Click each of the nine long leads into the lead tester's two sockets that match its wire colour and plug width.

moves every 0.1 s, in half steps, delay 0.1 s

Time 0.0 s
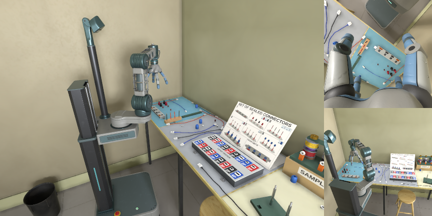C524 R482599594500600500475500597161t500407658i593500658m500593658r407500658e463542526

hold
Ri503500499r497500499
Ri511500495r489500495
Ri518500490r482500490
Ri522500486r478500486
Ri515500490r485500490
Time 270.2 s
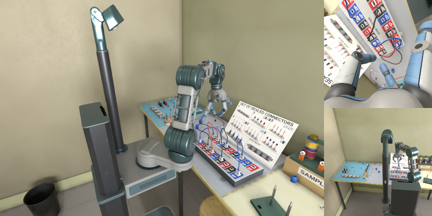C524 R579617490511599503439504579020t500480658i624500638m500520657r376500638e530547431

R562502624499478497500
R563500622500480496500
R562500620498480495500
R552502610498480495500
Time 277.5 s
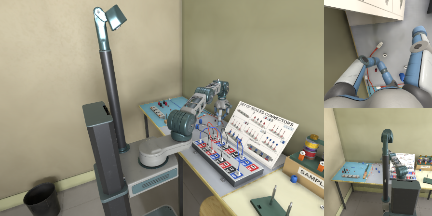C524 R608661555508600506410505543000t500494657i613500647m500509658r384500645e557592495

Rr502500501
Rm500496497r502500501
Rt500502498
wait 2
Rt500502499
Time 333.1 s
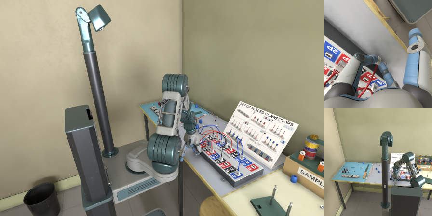C524 R544675472523597510459500591008t500487657i605500652m500514657r394500652e511554427

R502482501500500500500i495500502r505500503
R502470501498500506500i495500502r506500503
R504464506499500504500
R510466514502500494500
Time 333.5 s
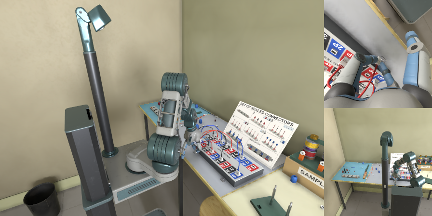C524 R545670473521597510459500591008t500487657i599500655m500514657r401500655e510552424

R517466523506500485500
R528460534508500479500
R537468533507500481500e491502501
R542484529506500485500
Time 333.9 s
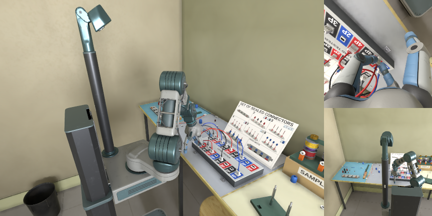C524 R550662479532594514459500591008t500487657i598500655m500514657r404500656e508551424

R538498519504500489500
R527504514
R514502508503500497500
R506500502
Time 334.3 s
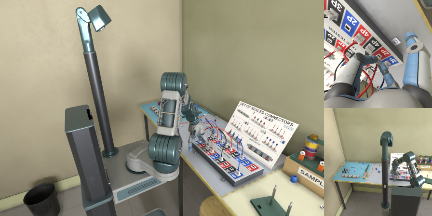C524 R556662482537592516459500591008t500487657i598500655m500514657r403500656e509552426

hold
hold
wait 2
R502504501500498500500
R502508501
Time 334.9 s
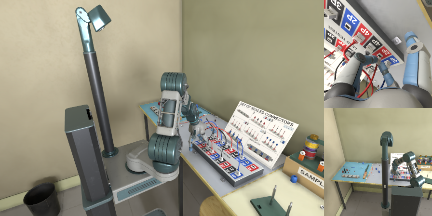C524 R556662482537591517459500591008t500487657i598500655m500514657r403500656e509552426

R503510499502498501500
R502508501501496503500
R502510501501498503500
R502512501
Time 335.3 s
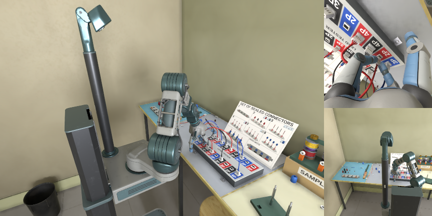C524 R557664482536592518457499590008t500487657i598500655m500514657r403500656e510553426

R502510501498500499500
R504506501
R504504501498500499500
hold
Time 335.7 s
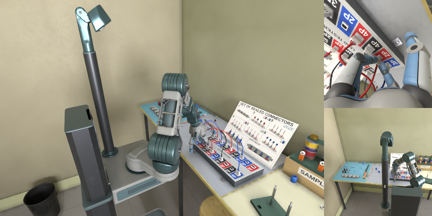C524 R557665482536591518457499590008t500487657i598500655m500514657r403500656e511554427

hold
R500500500
R500496500
R498492499
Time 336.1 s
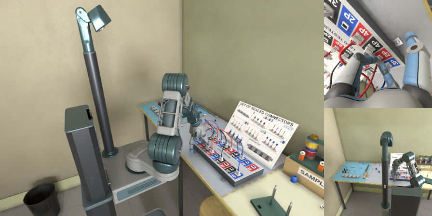C524 R557665482536591518457499590008t500487657i598500655m500514657r403500656e511553427

R498490499
hold
R500498500
hold
hold
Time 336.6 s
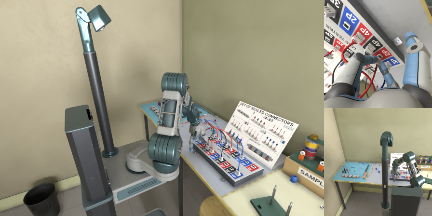C524 R557664482536591518457500590008t500487657i598500655m500514657r403500656e510553426

hold
R499500497504498501500
R499502497507498503500
R500506496
R498512499
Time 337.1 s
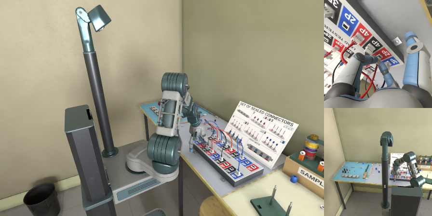C524 R557664482535591521456496590008t500487657i598500655m500514657r403500656e510553425

R500510500
hold
R504504501498500499500
R506504502496500499500
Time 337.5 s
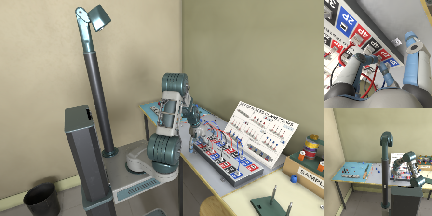C524 R557665482535591521456496590008t500487657i598500655m500514657r403500656e511553426

hold
hold
hold
Rt500511494i503500499m500482490r496500498
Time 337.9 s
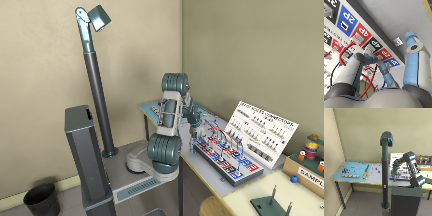C524 R557665482536591520456497590008t500487657i598500655m500514657r403500656e511553426

R503504499t500518489i504500498m500471481r495500497
R503510499t500522486i502500500m500466476r497500499
R503514499i499500501r501500500
R501520498497500501500i497500502r502500501
R501524498r503500501
